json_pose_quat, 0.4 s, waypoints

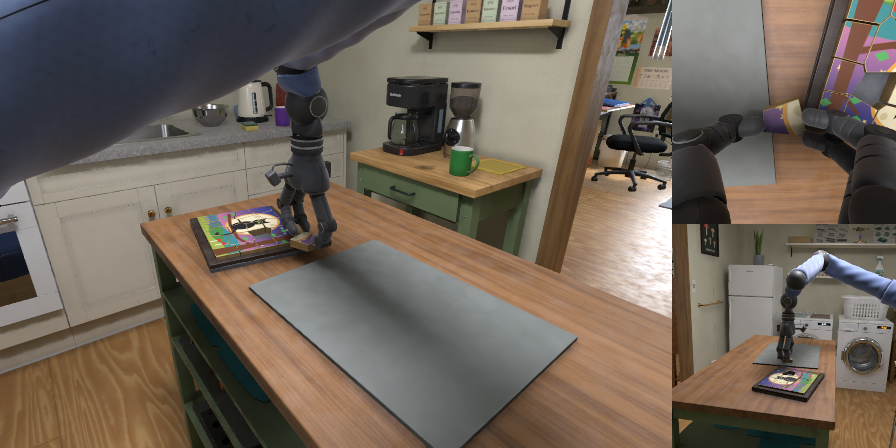R 701 23 53, 0 3 -100, 12 99 3, 43, tips 0 -34 159, 15 30 160, -15 33 161. Base. Camera 259 -584 403, 60 70 -39, 76 -65 0
{"arm": {"position": [0.701, 0.023, 0.053], "rotation": [0.001, 0.058, 0.998, 0.016], "gripper": 0.043, "thumb": [0.000, -0.034, 0.159], "index": [0.015, 0.030, 0.160], "middle": [-0.015, 0.033, 0.161]}, "base": [0.000, 0.000, 0.000]}

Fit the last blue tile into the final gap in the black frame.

{"arm": {"position": [0.683, 0.098, 0.052], "rotation": [0.004, 0.156, 0.988, 0.019], "gripper": 0.029, "thumb": [0.000, -0.029, 0.157], "index": [0.015, 0.025, 0.159], "middle": [-0.015, 0.029, 0.159]}, "base": [0.000, 0.000, 0.001]}
